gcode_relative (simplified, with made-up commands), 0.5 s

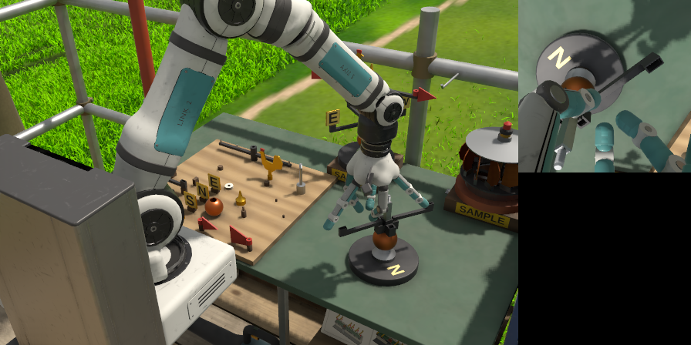R 499 -215 167, -1 3 -100, 61 79 2, 22, tips 0 -19 147, 113 -37 129, 11 15 147, -11 15 147, -113 -36 129. Base. Camera -421 -590 901, 68 49 -54, 56 -83 -5

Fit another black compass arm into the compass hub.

G91 G1 X-2.6 Y50.4 Z34.0 A0.0 B0.0 C0.0 S22.3
